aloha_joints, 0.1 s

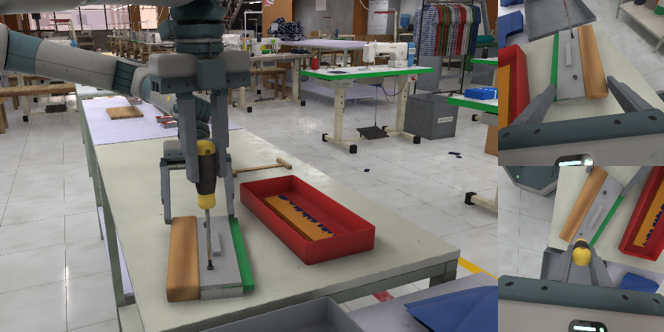R joints 111 65 -105 115 -80 90 130, 520 -382 187, 0 0 -100, 99 16 0, 31. L joints 73 14 -92 91 -77 40 -39, 544 -199 37, -15 -75 -64, -98 20 0, 111. Torso joints 707. Base. Camera 384 -969 389, 31 90 -31, 94 -33 -2
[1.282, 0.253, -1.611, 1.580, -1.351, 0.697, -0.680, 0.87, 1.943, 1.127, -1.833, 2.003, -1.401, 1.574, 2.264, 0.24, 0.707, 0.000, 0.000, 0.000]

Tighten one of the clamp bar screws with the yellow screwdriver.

[1.284, 0.254, -1.613, 1.584, -1.355, 0.695, -0.674, 0.83, 1.946, 1.127, -1.817, 1.995, -1.392, 1.591, 2.190, 0.00, 0.706, 0.000, 0.000, 0.000]
